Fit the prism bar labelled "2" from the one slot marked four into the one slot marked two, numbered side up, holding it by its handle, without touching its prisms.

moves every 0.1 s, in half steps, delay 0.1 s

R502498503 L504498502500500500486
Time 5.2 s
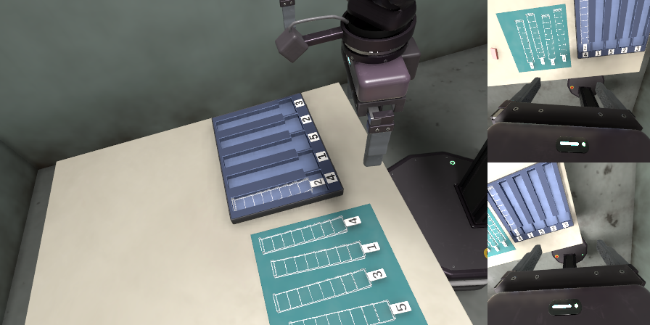C553 R503598408500600500501500600110e549514466 L523592329500600500501500600110e586502291

L508508494499498508500
R503500505e502496496 L514522485499496523471
R504500509e504494499 L524536475499494530500
R505498511 L533546467500494532460
R503498515 L531550468501494529468
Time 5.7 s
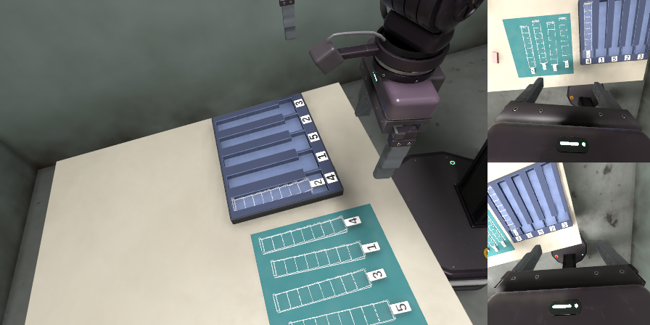C553 R503598409500600500500500600110e550513467 L527599323480598499497500600084e597513278

R502498516 L526552474499494523500
R500500517 L525552477497494520500
R500500517 L522550482497496520486e540616464
R503500515 L511550495498498518500e526584481
R505498514 L504552502497498517500e517510496
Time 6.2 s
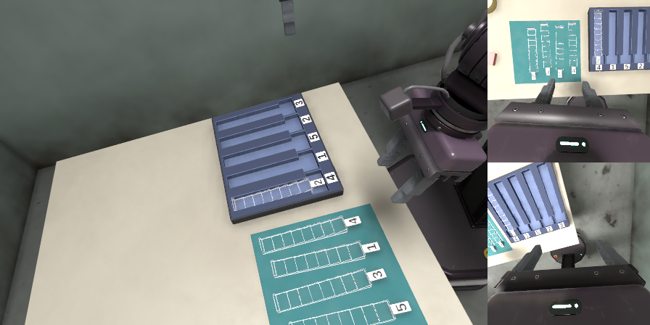C553 R503598413500600500501500600110e550513470 L532614318461592498493499600053e609540267

R503498518 L506552501497496517485e510478503
R503500518 L499542508499496513500e496518498
R502500513 L487528517e483590490
R501498509 L482522520500498500500e477652499
R501498509 L481518518500496500500
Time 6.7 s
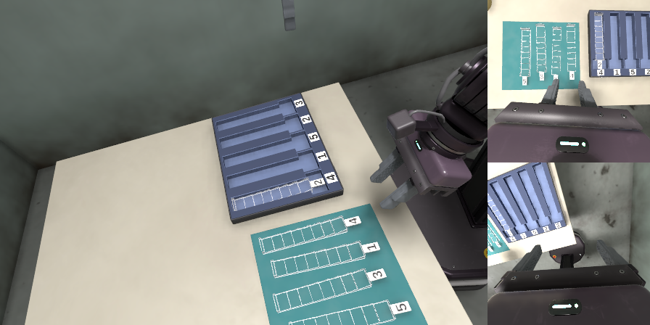C553 R503598417500600500501500600110e551512472 L529625321453588496490500600038e607554267

R503500510 L484520522
R505500514 L483518527499498498486e457588526
R505498514 L482514530499498496500e444544521
R504498512 L479510530500498493500e436506514
R501498509 L481510526501498492500e437484515
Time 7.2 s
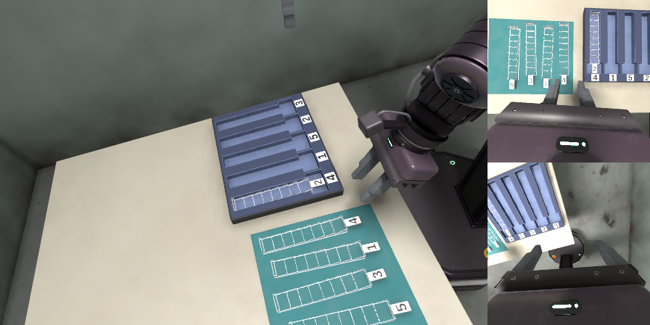C553 R504598419500600500501500600110e552512475 L524630328456590495488500599024e595572272

R501498509 L482510523501496492500e440476513
R504500509 L483510524500496490500e439478514
R504498512 L479510530502498489500e437482523
R503498518 L467526546503496480500e414488542
R502500520 L453542561503494473500e393494564
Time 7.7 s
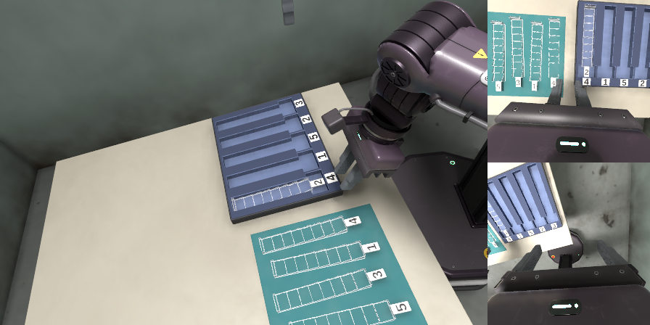C553 R504598422500600500500500600110e553512477 L516635336468595496484499599024e576567278

R501500522 L457552557503494470500e406496567
R503500518 L471554545505494472500e430494557
R505498511 L486544525e460492536
R506496505 L497528510500500497500e483492514
L504514502e491496509
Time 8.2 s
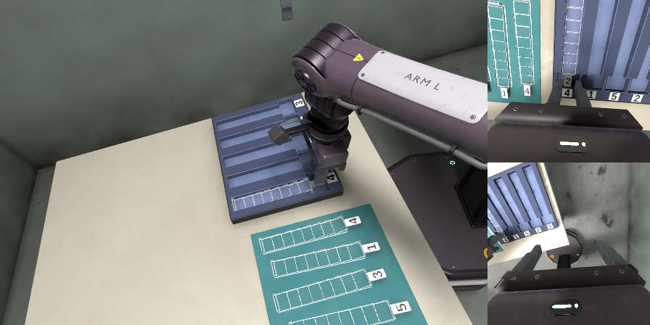C553 R503598426500600500501500600110e554512479 L508648346486599497481501598024e560565290

hold
R501500502
hold
hold
L503498500
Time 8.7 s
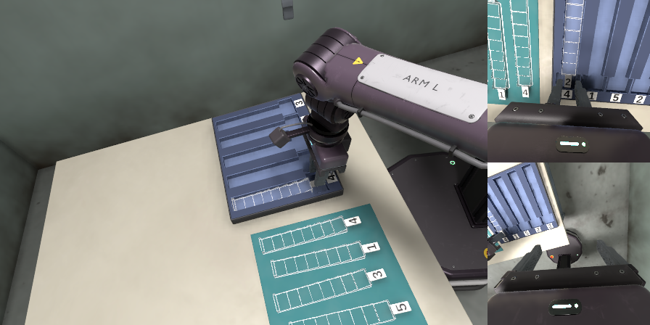C553 R503598426500600500501500600110e554512479 L508649346486599497481500598024e560564290

R506498501
R507498503 L506496501
hold
hold
hold
L500508500
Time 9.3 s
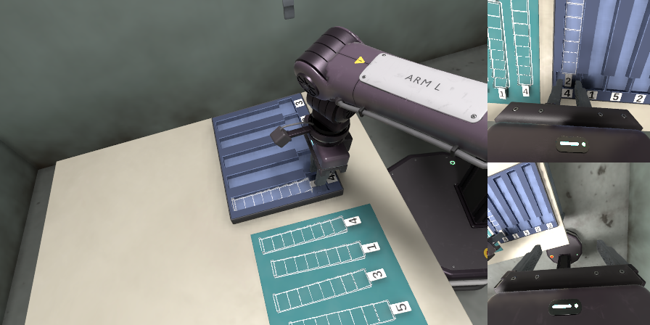C553 R504598426500600500501500600110e554512480 L509648346486599497481500598024e560564290

R503498500 L502518499
L503524500
L501522502
L501516502
L503512500
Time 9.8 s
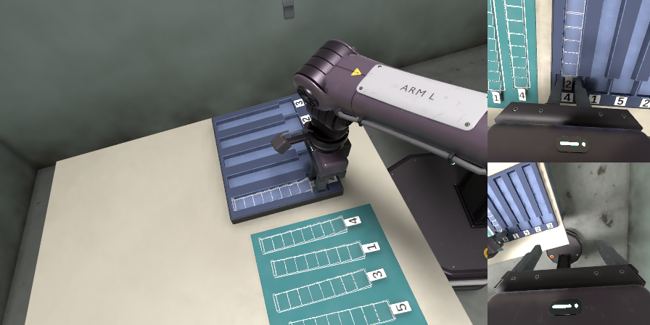C553 R504598426500600500501500600110e554512480 L508654346486599497481500598024e560567291

hold
L503500500
L501498502500500500476
hold
hold
L503498500
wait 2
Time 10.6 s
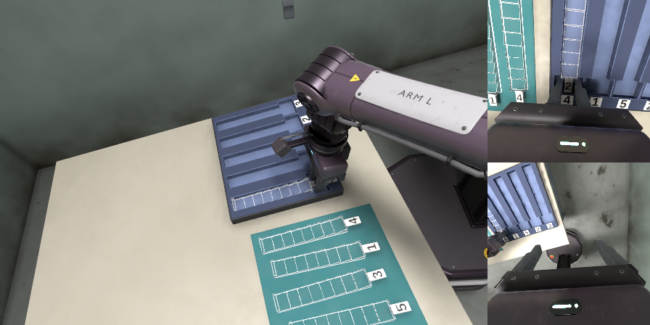C553 R504598426500600500501500600110e554512480 L508655346486599497481500598024e560567291

hold
hold
hold
hold
L503492500
L503484500
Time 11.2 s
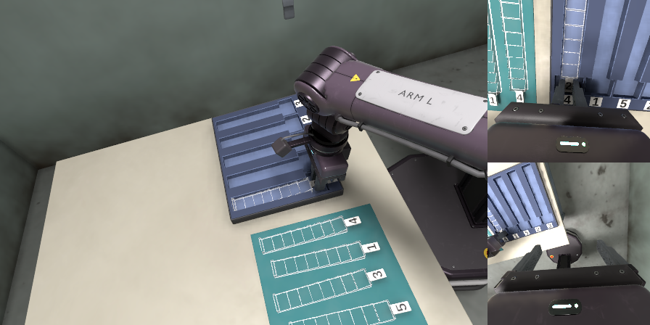C553 R504598426500600500501500600110e554512480 L509655346487599497481500598014e560567291

L501470502
L501462502e493476500
L501456502e490462500
L502454503e492460499
L503458500e493460500
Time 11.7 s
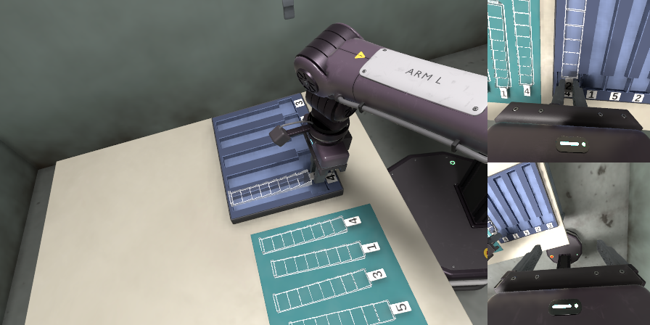C553 R504598426500600500501500600110e554512480 L509645346486599497481500598014e559560290

L503468500e494470502
L501482502e496480501
Le497496502
hold
hold
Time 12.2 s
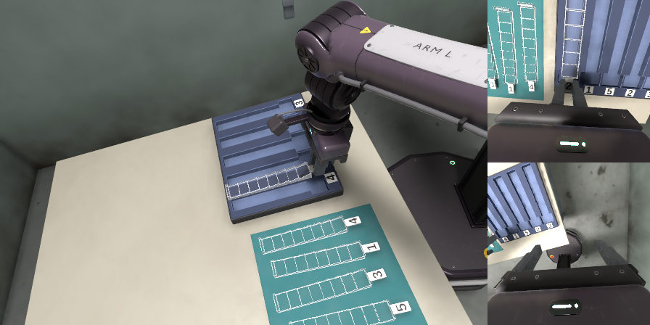C553 R504597426500600500501500600110e554512480 L508641346487599497481500598014e559555290

L503498500501500502500
hold
L499496513e488494514
L496492535e472482530
L491490560498500501500e459482546
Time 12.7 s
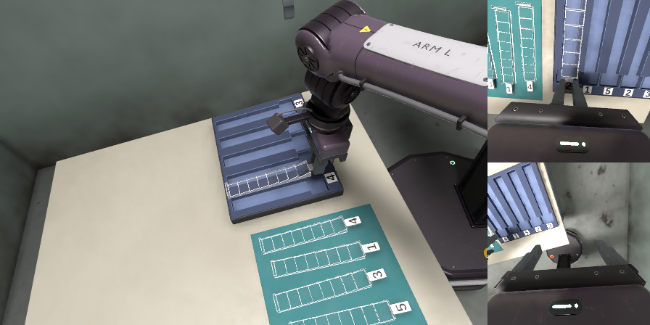C553 R504598426500600500501500600110e554512480 L508640349486599498481499598014e557553292

L488488580e452496564
L485492592500500503500e450500578
L484498598501500504500
L485506596
L486514594500500503500
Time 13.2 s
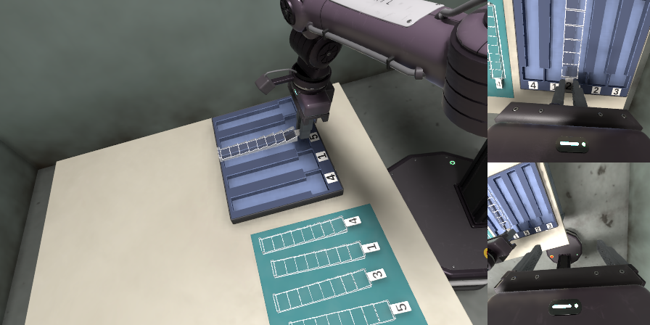C553 R504598426500600500501500600110e554512480 L503640374485599497480500598014e544553312

L487524581
L493536562501500504500
L495538538
L499530516
L502518503
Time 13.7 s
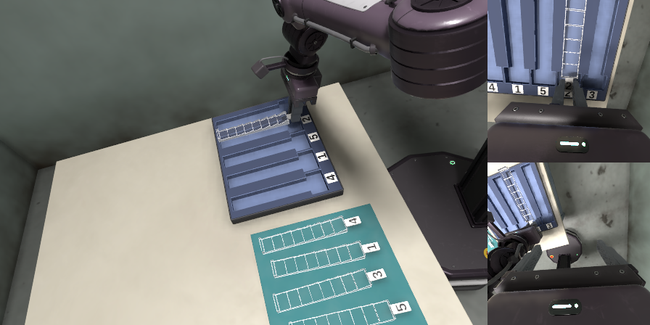C553 R504598426500600500501500600110e554512480 L500649389483598497480500598014e540559326

hold
hold
hold
hold
L502500499
L500504497e497496510
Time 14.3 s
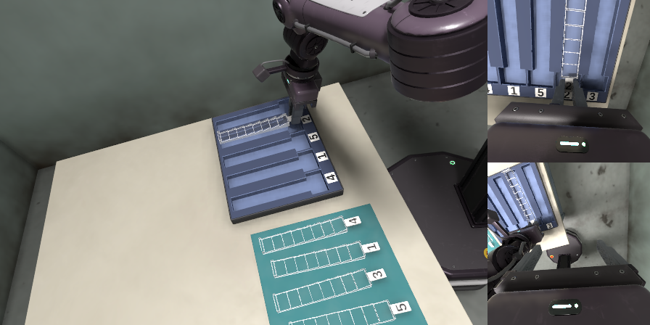C553 R504598426500600500501500600110e554512480 L500650389483598497480499598014e540560326

L502508499
L502508499
L502508499
L502508499
L504510499499500498500
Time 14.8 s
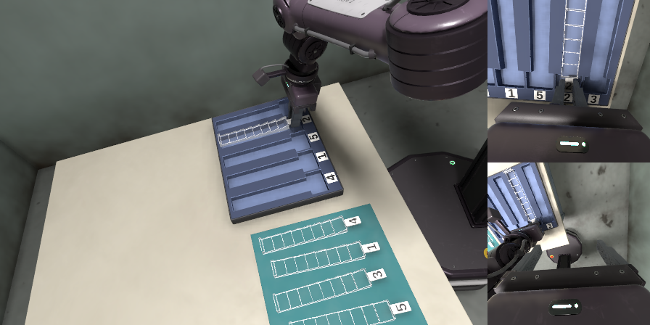C553 R504598426500600500501500600110e554512480 L500653389483598497480499598014e540560327

L504510499
L503508500500500497500
L502506499502500496500
L502504499
hold
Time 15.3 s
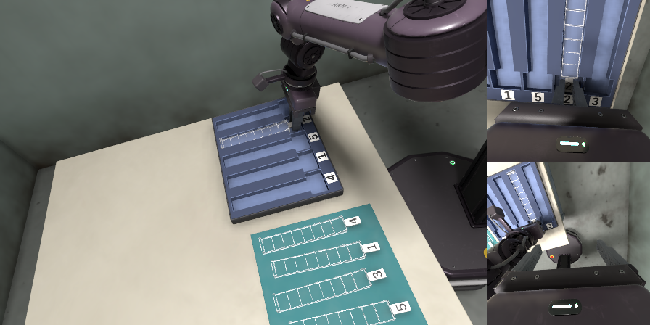C553 R504598426500600500501500600110e554512480 L500655389486599498480500598014e540562328

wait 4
L502500499
hold
hold
L502500499499500498510
hold
hold
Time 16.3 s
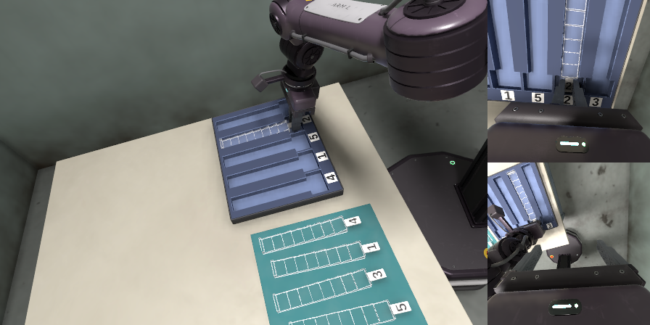C553 R504598426500600500501500600110e554512480 L500655389486599497480500598014e540562329

hold
hold
hold
L503492500
L503482500
L503466498
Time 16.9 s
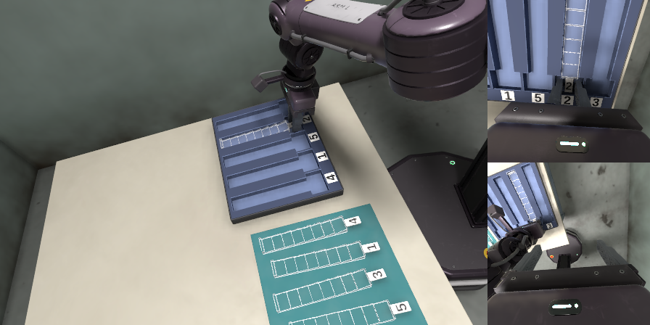C553 R504598426500600500501500600110e554512480 L500654389486599497480500598024e540561328

L504448495
L506434491501500502510
L510426483e501448477
Re498502497 L510430480500500500516e501434484
L510446483e503442488
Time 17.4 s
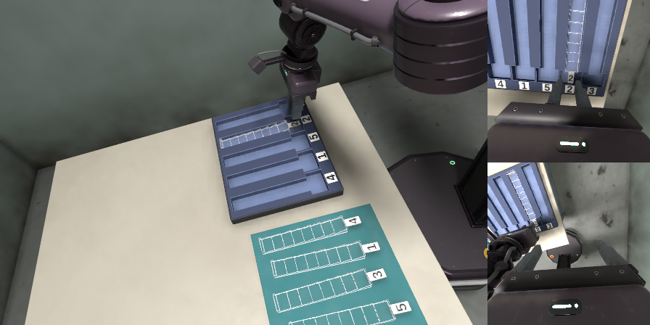C553 R504598426500600500501500600110e554512480 L501638386485599498480500598024e540549323

L509466489e502466496
Le502486499
L502496499
hold
hold
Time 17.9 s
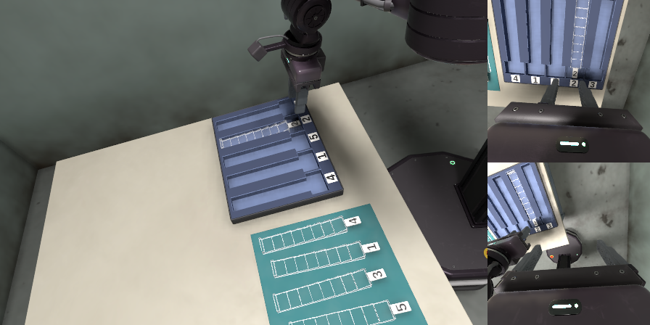C553 R504598426500600500501500600110e554512480 L502632384486599497480500598040e541544321

hold
hold
hold
hold
hold
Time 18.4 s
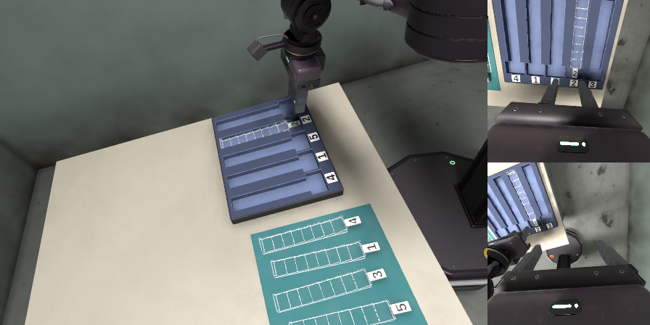C553 R504598426500600500501500600110e554512480 L502632384486599497480500598040e541544321

hold
hold
hold
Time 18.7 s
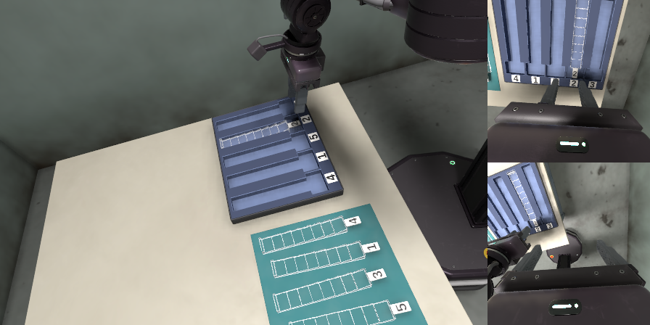C553 R504598426500600500501500600110e554512480 L502632384486599497480500598040e541544321

hold
hold
hold
hold
hold
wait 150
done
